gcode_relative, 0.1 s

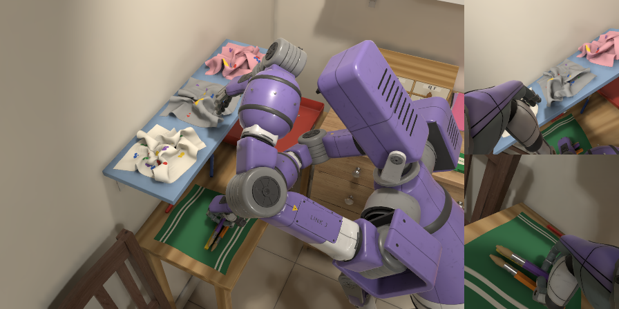R 536 89 18, 0 0 -100, 100 2 0, 3, tips 18 34 106, 18 58 108, 7 45 65, -10 42 57. L 485 9 449, 0 0 -100, -100 0 0, 96, tips 15 12 123, 21 -106 124, 4 -106 125, -13 -107 122. Base. Camera 117 732 1168, 34 -59 -73, -89 -46 -4

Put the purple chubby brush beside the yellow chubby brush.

T1 G91 G1 X0.1 Y0.0 Z-1.5 A0.0 B0.0 C0.0 S0.0
